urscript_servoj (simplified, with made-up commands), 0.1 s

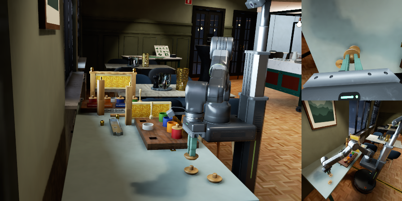R joints -63 62 43 0 75 64, 435 587 89, 0 0 -100, -2 -100 0, 14. Torso joints 448. Base. Camera 819 1559 503, -22 -95 -22, -98 21 4
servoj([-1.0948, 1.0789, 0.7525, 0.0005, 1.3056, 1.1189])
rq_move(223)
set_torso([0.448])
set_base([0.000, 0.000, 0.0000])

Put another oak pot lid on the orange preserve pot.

servoj([-1.0632, 0.9400, 0.9918, -0.0005, 1.2127, 1.0881])
rq_move(239)
set_base([0.000, 0.000, 0.0001])
